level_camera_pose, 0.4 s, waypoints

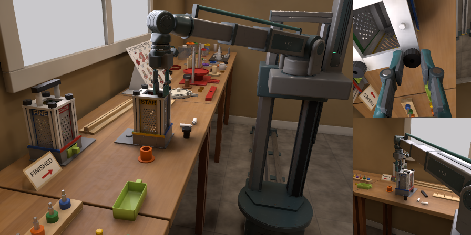R -49 288 969, 0 100 -1, 90 -1 -44, 24. Base. Camera 508, 1 37 93, 100 -2 0
R488572492500600499590499456024 B500500500

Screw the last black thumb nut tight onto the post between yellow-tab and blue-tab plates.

R488572492500600499590499457034
